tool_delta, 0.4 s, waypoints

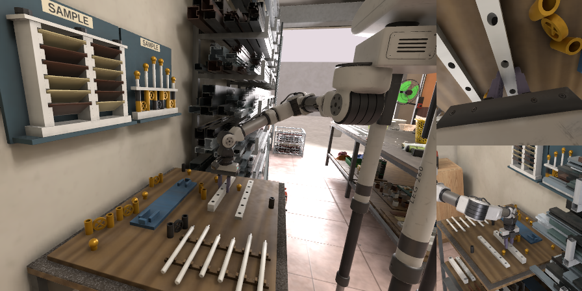R 42 415 897, 0 100 0, -95 0 30, 24. Base. Camera 447, 1 24 97, 100 -4 0

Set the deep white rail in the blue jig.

R525531450497499500476 B500500500
